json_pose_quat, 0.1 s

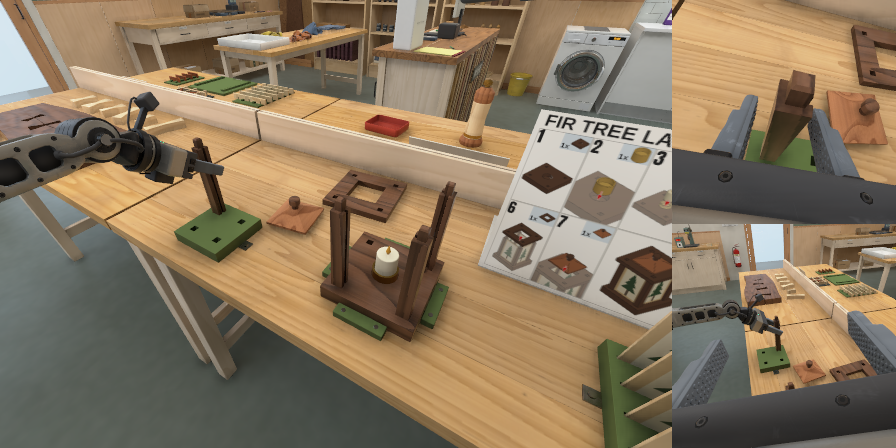R 354 -80 454, 63 77 -11, 77 -61 19, 110. L 646 330 141, 74 -35 -57, -43 -90 0, 47. Base. Camera 125 9 439, 77 8 -64, 10 -100 0
{"right": {"position": [0.354, -0.080, 0.454], "rotation": [0.226, -0.639, -0.383, -0.628], "gripper": 0.110}, "left": {"position": [0.646, 0.330, 0.141], "rotation": [0.100, 0.865, -0.197, 0.450], "gripper": 0.047}, "base": [0.000, 0.000, 0.000]}

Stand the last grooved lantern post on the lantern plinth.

{"left": {"gripper": 0.007}}
